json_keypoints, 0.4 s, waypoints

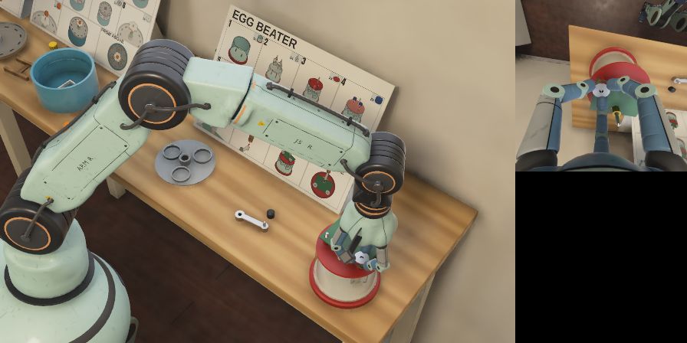R 286 -474 140, 0 -1 -100, 36 93 -1, 19, tips 0 -18 144, 17 8 144, -13 10 144. Base. Camera -356 -758 1170, 50 41 -76, 63 -78 0
{"arm": {"points": [286.1, -472.8, 259.8, 278.9, -491.9, 140.0, 293.1, -455.2, 139.7], "thumb": [0.0, -18.1, 144.2], "index": [16.6, 8.1, 144.1], "middle": [-13.3, 9.7, 143.7]}, "base": [0.0, 0.0, 0.000]}

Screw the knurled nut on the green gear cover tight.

{"arm": {"points": [288.9, -474.4, 258.8, 278.3, -481.8, 138.9, 298.3, -467.9, 138.7], "thumb": [0.0, 7.9, 128.2], "index": [-18.4, -8.9, 117.1], "middle": [15.5, -10.4, 118.7]}, "base": [-0.1, -0.2, 0.000]}
